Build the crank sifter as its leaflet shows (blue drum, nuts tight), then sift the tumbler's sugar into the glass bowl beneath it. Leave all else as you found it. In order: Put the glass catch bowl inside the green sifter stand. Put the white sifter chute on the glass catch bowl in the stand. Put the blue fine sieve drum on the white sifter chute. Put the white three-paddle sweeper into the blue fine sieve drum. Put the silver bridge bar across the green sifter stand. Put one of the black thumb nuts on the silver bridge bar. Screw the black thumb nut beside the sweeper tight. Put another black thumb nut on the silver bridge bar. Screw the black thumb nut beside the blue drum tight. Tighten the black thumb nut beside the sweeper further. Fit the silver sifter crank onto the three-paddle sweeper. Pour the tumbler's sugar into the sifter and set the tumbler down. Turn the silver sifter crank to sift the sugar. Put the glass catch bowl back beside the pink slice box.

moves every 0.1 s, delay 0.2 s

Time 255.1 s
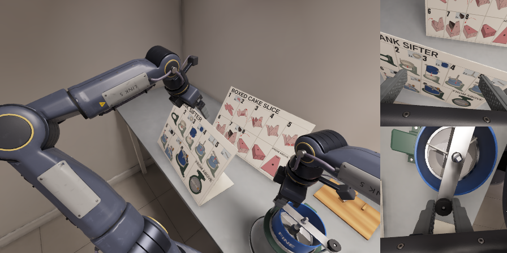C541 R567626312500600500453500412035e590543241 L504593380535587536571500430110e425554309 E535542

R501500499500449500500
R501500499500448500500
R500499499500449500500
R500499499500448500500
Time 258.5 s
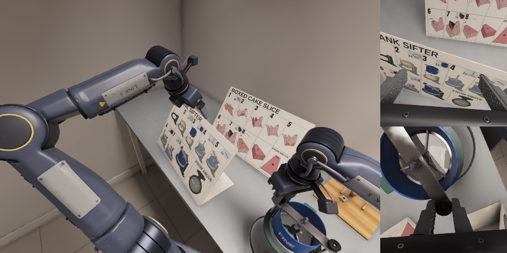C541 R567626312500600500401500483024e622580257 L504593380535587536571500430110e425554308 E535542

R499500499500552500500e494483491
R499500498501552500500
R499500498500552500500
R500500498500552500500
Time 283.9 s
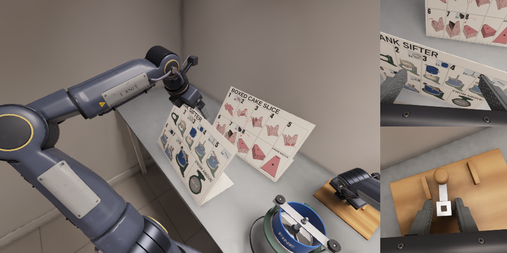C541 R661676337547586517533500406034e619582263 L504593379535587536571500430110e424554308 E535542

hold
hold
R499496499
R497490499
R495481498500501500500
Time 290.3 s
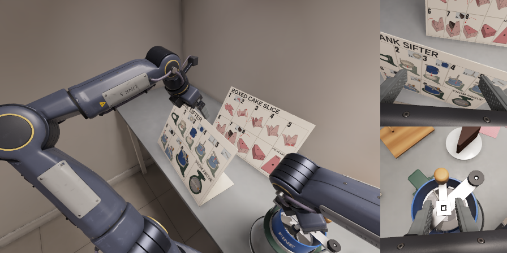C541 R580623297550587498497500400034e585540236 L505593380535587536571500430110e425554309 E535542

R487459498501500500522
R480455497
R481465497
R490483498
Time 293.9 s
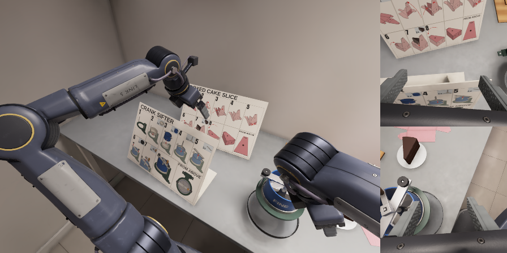C541 R583608291555584495493499400077e583537225 L505593380535587535571500429110e425554309 E535542

R545515476498504493504
R545514476498504493500
R544514476498504492503
R544515476498504492500
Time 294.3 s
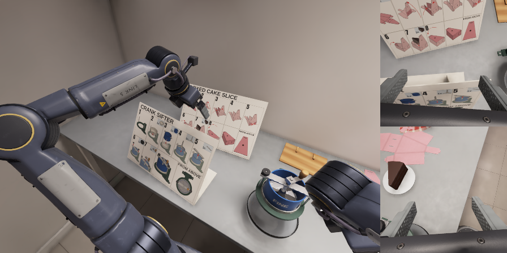C541 R603615282563577489487496401085e584537218 L505593380535587535571500429110e425554309 E535542

R545515476498505493504
R545514477498505493500
R546515476498504492504
R544515476498504492500
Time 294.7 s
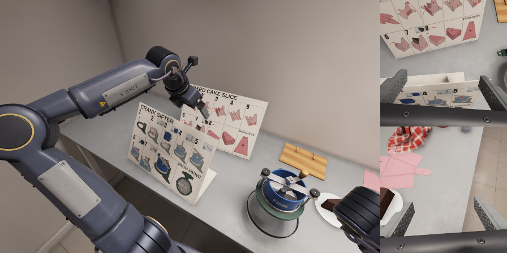C541 R622621272569570482480495402092e586538217 L505593380535587536571500429110e425554309 E535542

R545515476498504492503
R544514477499504493500
R545514476498504493504
R544514477498504492500
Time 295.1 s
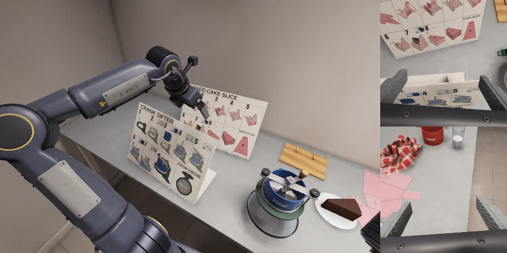C541 R642628262575561475473494404099e590540220 L505593380535587536571500429110e425554309 E535542

R545515477498504492500
R545515477498504492500
R545514477498504492500
R544514477499504492500
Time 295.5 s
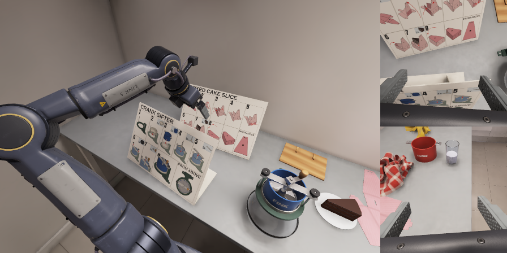C541 R661635252580552468466494406103e598544226 L505593380535587536571500429110e425554309 E535542

R545514477499504492500e527520510
R545514477498504492500
R544514478498504493500
R544514478498504493500
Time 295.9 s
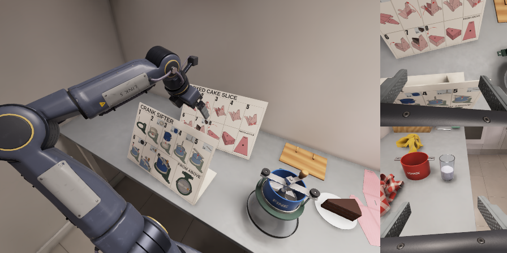C541 R681641242583542462460496409103e609552231 L504593380535587536571500429110e425554309 E535542

R544514478498504492500
R544514478498504492500
R544514478499504492500
R544515477498504492500
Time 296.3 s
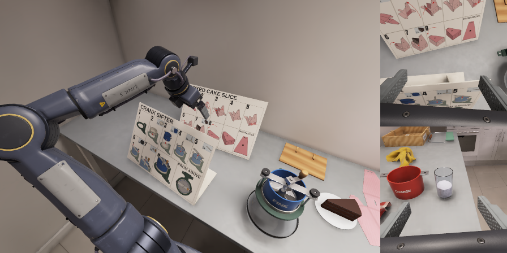C541 R700648232584531455454497411103e619564235 L504593380535587536571500429110e424554309 E535542

R540513479498504493500
R526508487499502495500
hold
hold
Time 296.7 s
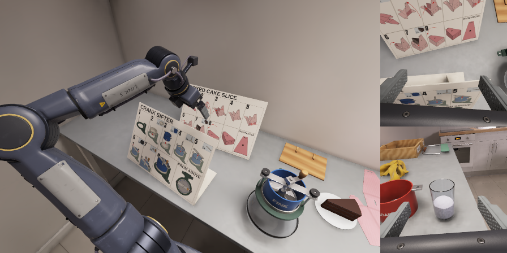C541 R718654223583522449448499415103e628577236 L504593380535587536571500429110e424554309 E535542

hold
hold
hold
R500499501
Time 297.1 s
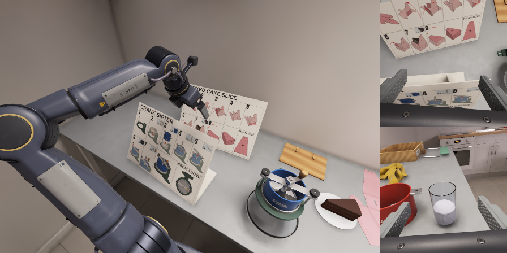C541 R719654223584521449448500414103e628577236 L504593380535587536571500430110e424554309 E535542

R499499502
R499499501
hold
hold
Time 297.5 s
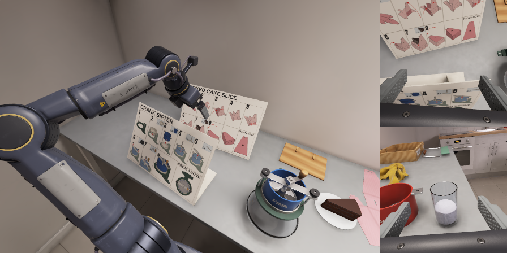C541 R719654224584521450448500414103e628577236 L504593380535587536571500430110e424554309 E535542

R508515494500501500482
R517529488
R524531484
R526522482
R522512484
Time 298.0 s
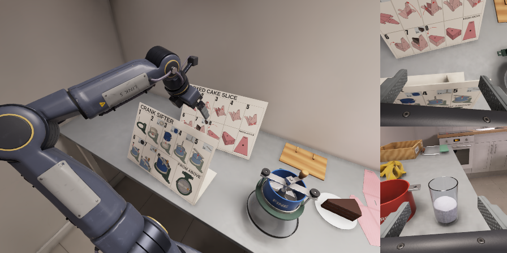C541 R724662221583521449447500415095e633588236 L504593380535587536571500429110e424554309 E535542

R518506487
R513501492
R509501494
R507501495
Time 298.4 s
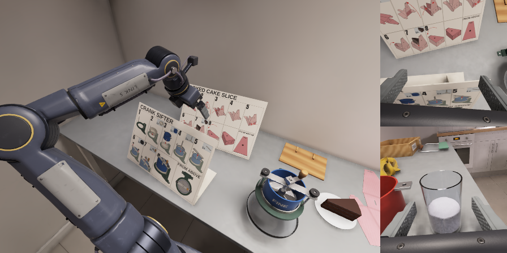C541 R733667215583521449447500415085e635595234 L504593380535587536571500429110e424554309 E535542

R506501495
hold
R500499499
hold
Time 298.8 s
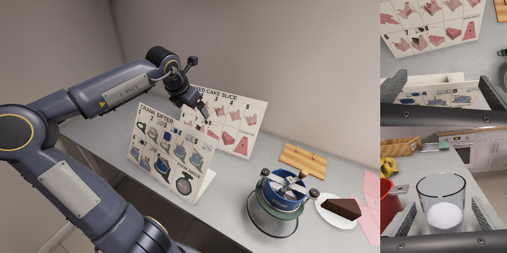C541 R736668213583521449448500415085e636598233 L504593380535587536571500429110e424554309 E535542

hold
hold
hold
R499498499
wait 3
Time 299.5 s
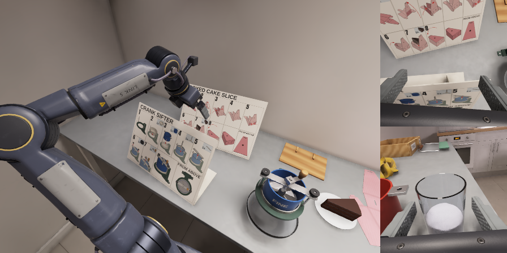C541 R736668213583521449448500415085e636597233 L504593380535587536571500430110e424554309 E535542

R499499499500500500460
R499499499500500500460
R499499499500500500460
hold
R499499500500500500460
R499499500500500500460
